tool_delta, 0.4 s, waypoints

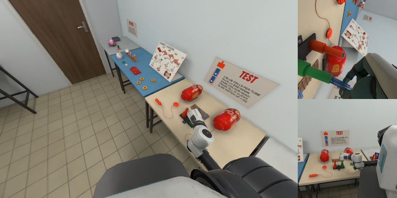R 323 552 352, 74 41 54, -58 -3 81, 2, tips 15 34 124, 16 58 125, 6 45 62, -10 42 56, -22 41 51. Base. Camera 691, 0 75 66, 100 0 0

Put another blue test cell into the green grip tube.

R511500496499480500498t501511496i502489496r500500500l500500500
